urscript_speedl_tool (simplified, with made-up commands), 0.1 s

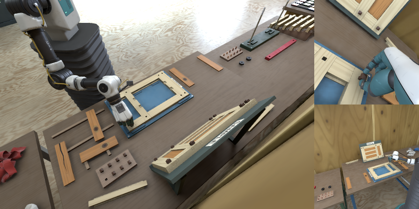R -183 682 416, 2 100 -4, 55 -5 -83, 5, tips 15 34 124, 16 62 125, 7 45 63, -10 43 56, -22 42 51. Base. Camera 1560, -5 79 61, 100 6 0

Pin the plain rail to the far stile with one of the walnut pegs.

speedl(in_tool([-0.005, 0.010, -0.037, 0.00, 0.00, 0.00]), a=5)
rq_move(242)
set_thumb([0.000, 0.000, 0.000])
set_index([0.000, 0.000, 0.000])
set_middle([0.000, 0.000, 0.000])
set_ring([0.000, 0.000, 0.000])
set_little([0.000, 0.000, 0.000])
set_base([0.000, 0.000, 0.00])
